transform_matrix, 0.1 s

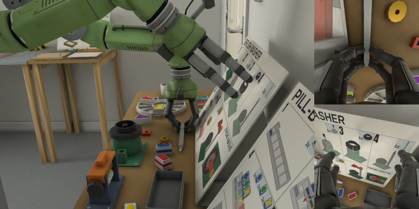R 662 -109 1036, 68 21 -71, 29 -96 0, 126, tips 18 -74 147, 18 74 147, -18 74 147, -18 -74 147. L 566 141 814, 0 0 -100, -100 0 0, 6, tips 18 11 146, 18 -11 146, -18 -11 146, -18 11 146. Base. Camera 611 -721 1197, -13 93 -34, 99 12 -5
right matrix: 0.676 0.293 0.676 0.662 0.206 -0.956 0.208 -0.109 0.707 -0.001 -0.707 1.036; gripper: 0.126; thumb: 0.018 -0.074 0.147; index: 0.018 0.074 0.147; middle: -0.018 0.074 0.147; ring: -0.018 -0.074 0.147
left matrix: -0.001 -1.000 0.005 0.566 -1.000 0.001 -0.005 0.141 0.005 -0.005 -1.000 0.814; gripper: 0.006; thumb: 0.018 0.011 0.146; index: 0.018 -0.011 0.146; middle: -0.018 -0.011 0.146; ring: -0.018 0.011 0.146
base: 0.000 0.000 0.000

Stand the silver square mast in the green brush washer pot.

right matrix: 0.676 0.293 0.676 0.661 0.206 -0.956 0.208 -0.109 0.707 -0.001 -0.707 1.036
left matrix: -0.001 -1.000 0.005 0.566 -1.000 0.001 -0.002 0.166 0.002 -0.005 -1.000 0.815; gripper: 0.000; thumb: 0.018 -0.009 0.136; index: 0.018 0.018 0.130; middle: -0.018 0.017 0.131; ring: -0.018 -0.016 0.131
